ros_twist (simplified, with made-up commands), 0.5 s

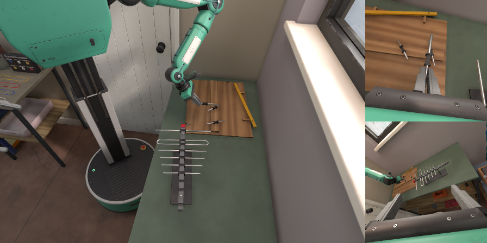R 363 -234 471, 33 82 -47, 74 -53 -41, 110. L 281 472 153, 37 48 -79, 79 -61 0, 6. Base. Camera 911 -9 908, -56 34 -76, 51 86 1

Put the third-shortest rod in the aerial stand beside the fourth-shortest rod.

right_twist: {linear: {x: 0.000, y: -0.001, z: 0.000}, angular: {x: 0.00, y: 0.00, z: 0.00}}
right_gripper: {position: 0.110}
left_twist: {linear: {x: 0.163, y: -0.176, z: 0.027}, angular: {x: 0.01, y: 0.00, z: 0.05}}
left_gripper: {position: 0.000}
cmd_vel: {linear: {x: 0.000, y: 0.000}, angular: {z: 0.000}}
